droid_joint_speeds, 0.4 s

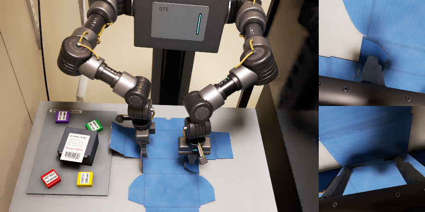R joints 96 16 -111 99 -64 4 79, 508 -94 15, 0 11 -99, -100 -6 0, 95. L joints 101 3 -120 76 -65 17 -12, 580 84 34, 0 3 -100, 7 -100 -3, 0. Torso joints 723. Base. Camera 1313 -52 1191, -65 0 -76, -6 100 5

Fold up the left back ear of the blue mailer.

[0.00, 0.00, 0.00, -0.01, 0.00, 0.00, -0.01, 0.13, -0.06, 0.02, 0.00, -0.02, 0.05, -0.04, -0.02, 1.00, 0.000, 0.000, 0.000, 0.000]
